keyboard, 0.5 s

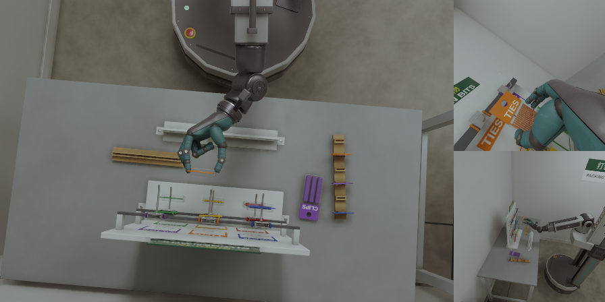R -55 1025 67, 0 -10 -99, -100 1 0, 52, tips 15 13 122, 23 79 123, 6 79 123, -8 29 65, -17 31 57. Base. Camera 2066, 0 99 10, 100 0 0

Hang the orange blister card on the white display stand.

> d23 r18 s23 k7 q1 j1 x15
